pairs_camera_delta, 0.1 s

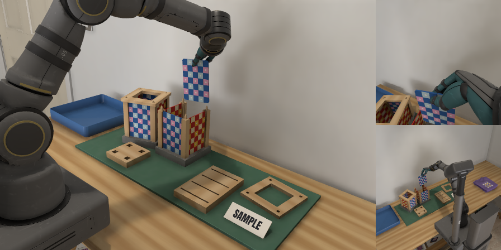R 26 -182 991, -55 46 70, 65 -29 70, 0, tips 12 32 104, 17 43 105, 3 45 105. Base. Camera 559, 3 -91 -41

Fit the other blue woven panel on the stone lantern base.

position x=-6 y=-14 z=+47 rotation rx=-0.3 ry=+0.8 rz=-0.5 thumb thumb_x=+1 thumb_y=+7 thumb_z=-2 index index_x=+0 index_y=-5 index_z=-2 middle middle_x=+0 middle_y=-2 middle_z=-1 | base forward=+0 left=+0 turn_left=+0.0
